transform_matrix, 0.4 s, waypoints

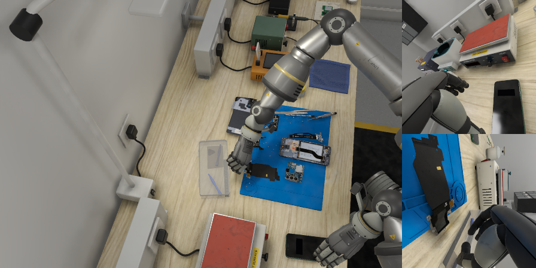R 675 -466 32, 53 -31 -79, 51 86 0, 6, tips 15 26 90, 15 53 91, 5 36 63, -8 34 55, -18 33 50. L 607 -95 122, 0 0 -100, -100 0 0, 81, tips 13 10 103, 18 -89 104, 3 -89 105, -11 -90 102, -24 -88 86. Camera 936 -30 1071, -19 -48 -85, -86 50 -9
right matrix: -0.678 0.514 0.526 0.675 0.407 0.858 -0.314 -0.466 -0.612 0.001 -0.791 0.032; gripper: 0.006; thumb: 0.015 0.026 0.090; index: 0.015 0.053 0.091; middle: 0.005 0.036 0.063; ring: -0.008 0.034 0.055; little: -0.018 0.033 0.050
left matrix: 0.001 -1.000 0.002 0.607 -1.000 -0.001 -0.002 -0.095 0.002 -0.002 -1.000 0.122; gripper: 0.081; thumb: 0.013 0.010 0.103; index: 0.018 -0.089 0.104; middle: 0.003 -0.089 0.105; ring: -0.011 -0.090 0.102; little: -0.024 -0.088 0.086

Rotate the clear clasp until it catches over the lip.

right matrix: -0.715 0.513 0.476 0.679 0.425 0.858 -0.287 -0.467 -0.556 -0.003 -0.831 0.035; middle: 0.005 0.037 0.063; ring: -0.008 0.035 0.055
